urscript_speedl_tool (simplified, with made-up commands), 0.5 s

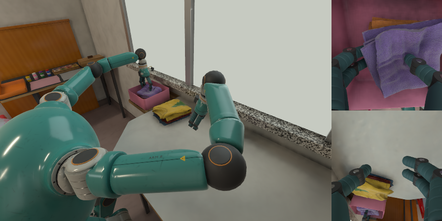R 110 463 584, -13 94 31, -65 15 -74, 49, tips 0 -34 145, 12 32 147, -12 33 147. L -172 519 1065, 5 100 -6, 64 -8 -76, 56, tips 0 37 146, 12 -36 147, -12 -36 147. Base. Camera 598, -4 56 83, 100 8 0

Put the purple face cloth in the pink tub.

right: speedl(in_tool([0.000, 0.000, 0.000, 0.00, 0.00, 0.00]), a=5)
right: rq_move(155)
right: set_thumb([0.000, 0.000, 0.000])
right: set_index([0.000, 0.000, 0.000])
right: set_middle([0.000, 0.000, 0.000])
left: speedl(in_tool([-0.007, -0.003, -0.001, -0.01, 0.01, -0.18]), a=5)
left: rq_move(132)
left: set_thumb([0.000, 0.005, 0.000])
left: set_index([0.000, -0.004, 0.000])
left: set_middle([0.000, -0.005, 0.000])
set_base([0.000, 0.000, 0.000])
